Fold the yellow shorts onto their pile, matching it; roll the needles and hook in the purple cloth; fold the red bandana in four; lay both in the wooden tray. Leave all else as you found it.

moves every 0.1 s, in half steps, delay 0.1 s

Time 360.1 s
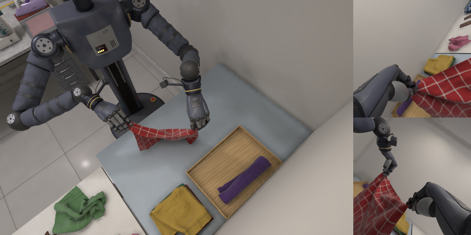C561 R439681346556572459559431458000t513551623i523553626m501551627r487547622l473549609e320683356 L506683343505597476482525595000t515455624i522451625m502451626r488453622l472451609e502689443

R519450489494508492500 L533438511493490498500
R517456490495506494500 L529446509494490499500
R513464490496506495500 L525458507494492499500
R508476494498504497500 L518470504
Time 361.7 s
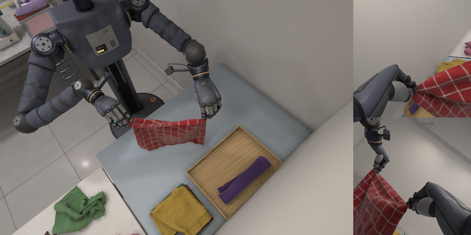C561 R443668342557567452551425457000t513550623i523553626m501551627r487547622l473549609e330681352 L514668345508595471474531591000t515455624i522451625m502451626r488453622l472451609e506680443

hold
hold
hold
hold
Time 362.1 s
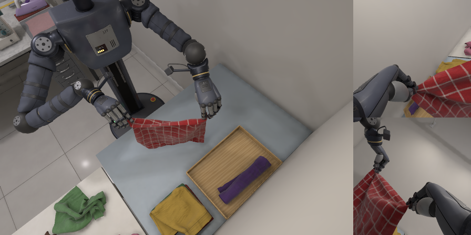C561 R443668342557567452551425457000t513550623i523553626m501551627r487547622l473549609e330681352 L514668345508595471474531591000t515455624i522451625m502451626r488453622l472451609e506680443

hold
hold
hold
hold
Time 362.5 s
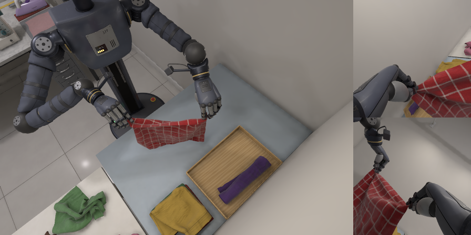C561 R443668342557567452551425457000t513550623i523553626m501551627r487547622l473549609e330681352 L514668345508595471474531591000t515455624i522451625m502451626r488453622l472451609e506680443

hold
hold
hold
hold
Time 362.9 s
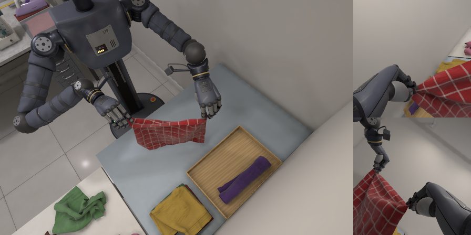C561 R443668342557567452551425457000t513550623i523553626m501551627r487547622l473549609e330681352 L514668345508595471474531591000t515455624i522451625m502451626r488453622l472451609e506680443

hold
hold
hold
hold
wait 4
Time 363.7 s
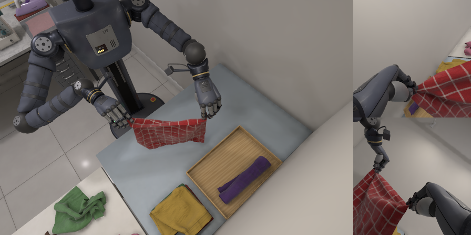C561 R443668342557567452551425457000t513550623i523553626m501551627r487547622l473549609e330681352 L514668345508595471474531591000t515455624i522451625m502451626r488453622l472451609e506680443

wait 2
R500500497 L499500498
R498502491 L498502494
R497506485 L498506487500498500500
R493510478500498500500 L497508482
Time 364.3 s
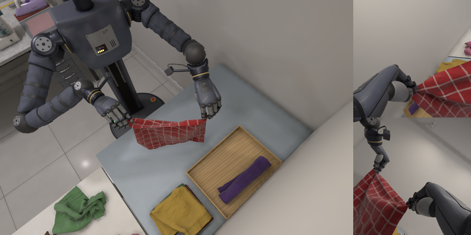C561 R443668342557567452551425457000t513550623i523553626m501551627r487547622l473549609e330681352 L514668345508595471473531591000t515455624i522451625m502451626r488453622l472451609e506680442

R491512472 L495510479500498500500
R491514467500498500500 L494514475
R492518469 L494518475499496498500
R493522473500496500500 L496522481
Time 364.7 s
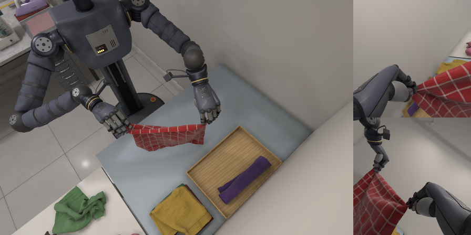C561 R442671336558567453552425458000t513550623i523553626m501551627r487547622l473549609e325681353 L513670340509595471472530591000t515455624i522451625m502451626r488453622l472451609e504680440

R495526486501494502500 L497526492
R497528500502496503500 L498528504500498500500
R499530516504496505500 L499530516
R501528524505494506500e494498502 L499530523
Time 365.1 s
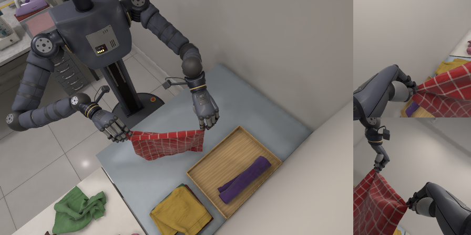C561 R441676332558568456554427459000t513550623i523553626m501551627r487547622l473549609e321681355 L513676338510595471470531590000t515455624i522451625m502452626r488453622l472451609e502683440

R498530531505494506500e494498502 L499532533
R497530537505496506500 L499532538
R496532542505496506500 L496534542
R498532544505494506500 L497534547
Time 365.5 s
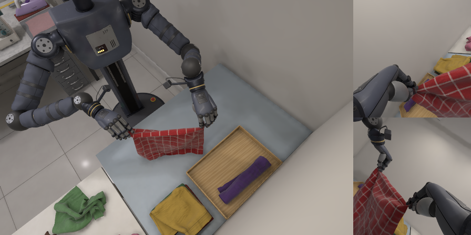C561 R441683339557572460559431459000t513551623i523553626m501551627r487547622l473549609e320682355 L512683344510595471470531590000t515455624i522451625m502452626r488453622l472451609e504690446

R498534548505494506500 L498534548
R498534548505494506500 L498534548
R497534547505494506500 L497534547
R497532547504494505500 L497534547
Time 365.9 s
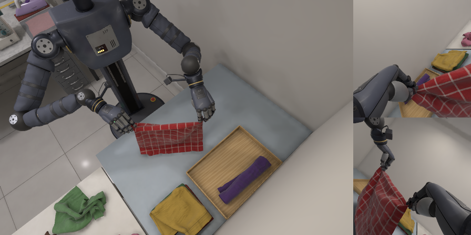C561 R440690349555576465564435459000t513551623i523553626m501551627r487547622l473549609e320685357 L512690354510595471470531590000t515455624i522451625m502452626r488453622l472451609e505697457

R496532542505494506500 L496532542
R497532540505494506500 L497532540
R497532537503494508500e502508503 L499532538501498502500
R497532537502492506500e504506505 L499532538
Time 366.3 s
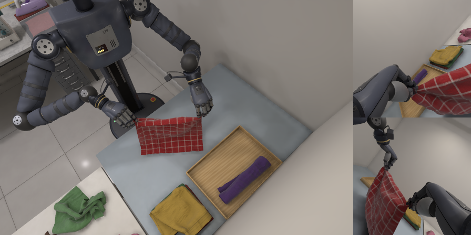C561 R439697358553579470568439460000t513551623i523553626m501551627r487547622l473549609e320689359 L511697364510595471470531590000t515455624i522451625m502452626r488453622l472451609e505702467

R499530536502492506500e501508504 L499532538503496500500
R499530538505492506500 L496532538
R499530538505492506500 L496532538503498500500
R497532537503492508500 L497532537501498502500
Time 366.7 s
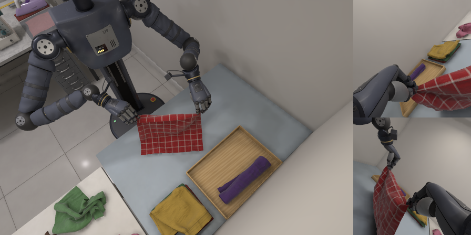C561 R439704367550582474573443462000t513551623i523553626m501551627r487547622l473549609e321691360 L510704372510595472468530590000t515455624i522451625m502452626r488453622l472451609e505705477

R497532537503492508500 L499532538501496502500
R497530537502490506500 L497530537
R497528537502492506500 L497530537503498500500
R498528534504492505500 L498528534503498500500
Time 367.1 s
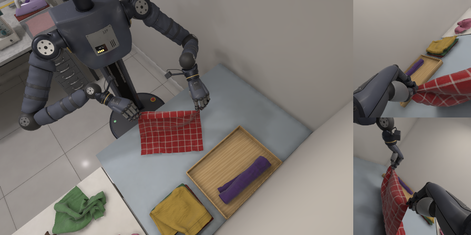C561 R438711375548585479578448466000t513551623i523553626m501551627r487547622l473549609e322694361 L510711380510596473466529589000t515455624i522451625m502452626r488453622l472451609e504708487

R500524530504494505500 L498524531
R499522526502494506500 L497522527500498500500
R498518521 L498518521
R497512517502496503500 L499514516502498499500
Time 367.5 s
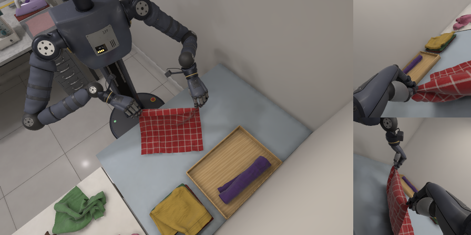C561 R438717381545587482582451469000t513551623i523553626m501551627r487547622l473549609e323697363 L509717387510596474465528589000t515455624i522451625m502452626r488453622l472451609e502709495

R498508511 L500508510
R499504506501498502500 L499504506
L500502503
hold
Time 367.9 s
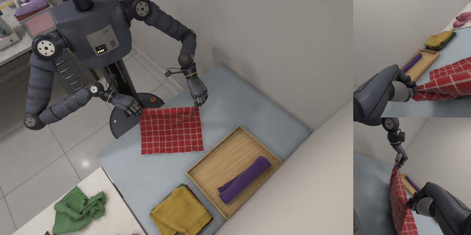C561 R437719384544588484583453470000t513551623i523553626m501551627r487547622l473549609e323698364 L509719389511596475464528589000t515455624i522451625m502452626r488453622l472451609e502709498

R500500500
hold
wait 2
R499502498 L500502497
R498506494e496494498 L498506494
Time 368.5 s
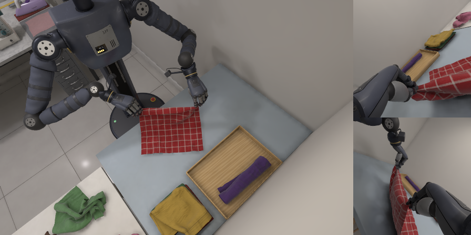C561 R437719384544588484583453470000t513551623i523553626m501551627r487547622l473549609e323698364 L509719389511596475464528589000t515455624i522451625m502452626r488453622l472451609e502709498

R496512488499502498500e492494499 L496510488501500502500
R495514484e488498504 L497514482
R496520478499504498500e483500507 L497520475503500500500
R496524471498504497500 L496524471503502500500
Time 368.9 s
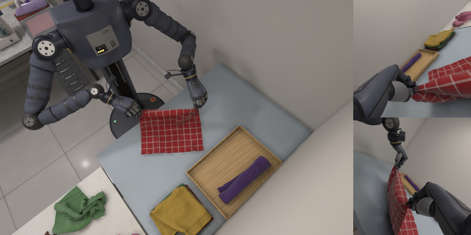C561 R437721382545588483582452469000t513551623i523553626m501551627r487547622l473549609e321698364 L508721387510596475464527589000t515455624i522451625m502452626r488453622l472451609e501711496

R496526468499504496500 L495524466
R495526466500504497500 L497526465503502500500
R495526466498506497500 L498524464503502500500
R497524465496508495500 L497524465504502502500
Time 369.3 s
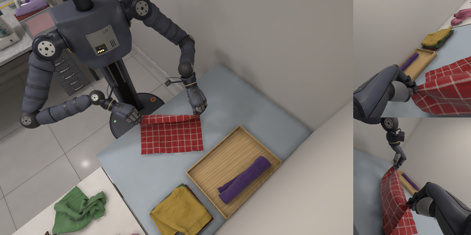C561 R436726375546587481580450467000t513551623i523553626m501551627r487547622l473549609e317697366 L508726380509597477465525590000t515455624i522451625m502452626r488453622l472451609e499712489

R499524466496508495500 L497522465
R499524466498506494500 L498522464503502500500
R500522463498506494500 L501522464503502500500
R500522463496508495500 L501522464
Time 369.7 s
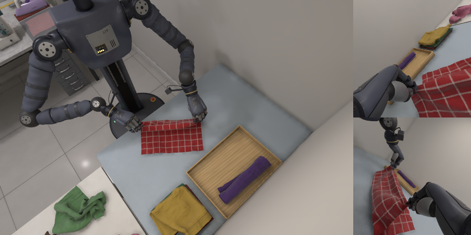C561 R436732367548585477576447464000t513551623i523553626m501551627r487547622l473549609e315699368 L507732373508598480466522591000t515455624i522451625m502452626r488453622l472451609e497714482

R500522463496508495500 L501522464503500500500
R501524464498508494500 L501522464504500502500
R500522463499508496500e502508506 L501522464504502502500
R500522463498506497500e504506502 L499522466
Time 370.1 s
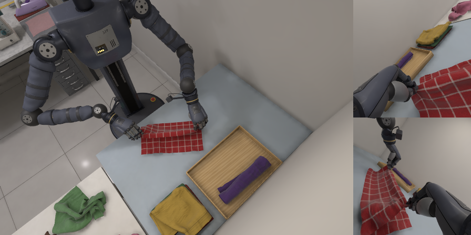C561 R436737359550582473572443461000t513551623i523553626m501551627r487547622l473549609e314702371 L507736365507598482466519592000t515455624i522451625m502452626r488453622l472451609e495714474

R501522462498506497500 L499522466503502500500
R501522464498506497500 L501524464
R501520464498506497500 L501522464503500500500
R499520466498506497500 L501522467504500502500
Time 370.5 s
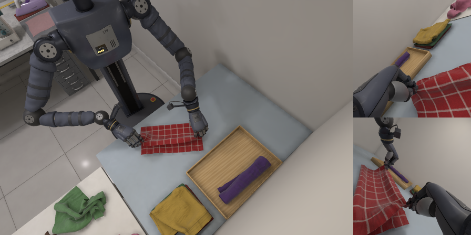C561 R436741351551581470569441458000t513551623i523553626m501551627r487547622l473549609e315704372 L508742357506599484467517593000t515455624i522451625m502452626r488453622l472451609e494713466

R500516470498504497500 L501518472
R501514477 L499514478
R499510486499502498500 L500508487500502500500
R500506493 L501504492
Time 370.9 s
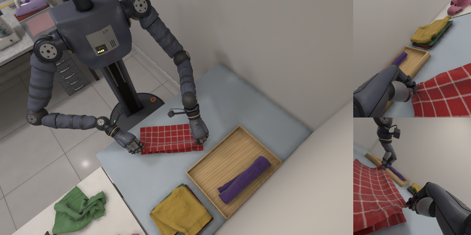C561 R437745344551579467567439457000t513551623i523553626m501551627r487547622l473549609e316706374 L508746351505599486467514593000t515455624i522451625m502452626r488453622l472451609e492712460

L502502496
hold
hold
hold
R500504497500502500500 L500504500503500500500
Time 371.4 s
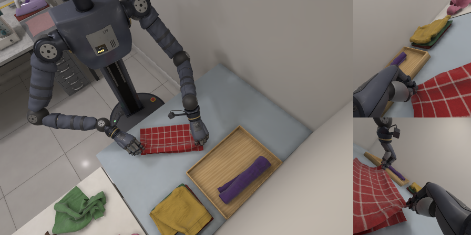C561 R437746343552579467566439457000t513551623i523553626m501551627r487547622l473549609e317707374 L508746350504599486468514594000t515455624i522451625m502452626r488453622l472451609e491712459

R502508496 L500510497
R502514496500502500500 L502514493504500502500
R500516497 L502518493506502501500
R500516497500502500500 L501518494506502501500
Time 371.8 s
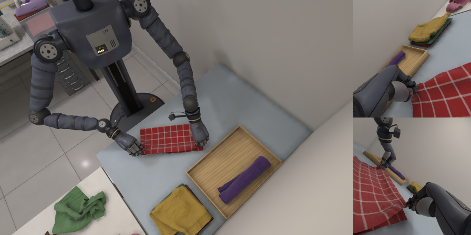C561 R437748343551579466566439457000t513551623i523553626m501551627r487547622l473549609e317708375 L508749349504599489468512594000t515455624i522451625m502452626r488453622l472451609e491711457

R502516499501504502500 L499518498506500501500
R500514500 L500516500504500502500
R501510502501502502500 L502512499504500502500
R500506500 L502506499
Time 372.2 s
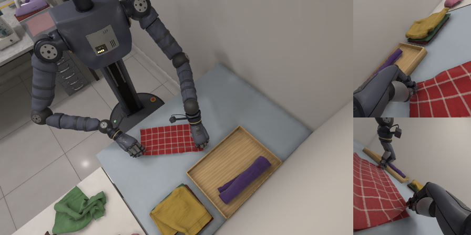C561 R437751342550579466565439455000t513551623i523553626m501551627r487547622l473549609e318710377 L508753349502600493469508595000t515455624i522451625m502452626r488453622l472451609e490711455

hold
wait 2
Ri496478490
R500498500t505526486i496479491m503491495r500503501l499503501 L500498500t504473485i497516492m503508495r499496500l500497500
R499494498t503502497i499497498m503505498r500511501l497511502 L500494500t502494496i499500498m502494499r498483503l498489501
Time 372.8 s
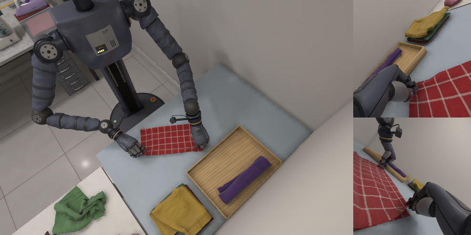C561 R437752342550580466566440455000t513551623i523553627m501551627r487547622l473549609e319710377 L508753349502600493469507595000t515455624i522451625m502451626r488453622l472451609e490710454

R496492498t502477501i499514499m501519500r500521501l499523501 L500490500t500518501i499481501m501483500r498475502l499477501
R492490496t502469502i499516499m501518500r500523500l499522500e492486489 L500486500t499527502i500478501m500477500r500479499l499478500
R484490492501500502500t503467501i498522497m502514498l502516499 L501484502t499528502i501482500m501480500r502488498l502485499
R475492486t500483500i499514499m502509499r500509499l502508499 L501484502t500514500i499490499r501494498l502492499
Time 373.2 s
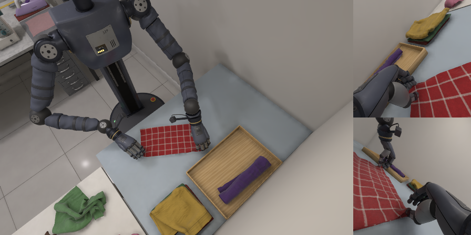C561 R436750341549580466566440454023t515528625i522565626m503568626r487569623l471571610e318709376 L508751349502600493469507595026t515473625i522431627m503432626r486430623l471428610e491710454

R473492483502498503500t500495500i499506500 L503482500
R473490483502498503500t500501500m500503500 L503480500m500499500
R479486485504496505500t500502500 L501478502500498500500t500499500r500499500
R484482489506492508500 L502476503500494500500
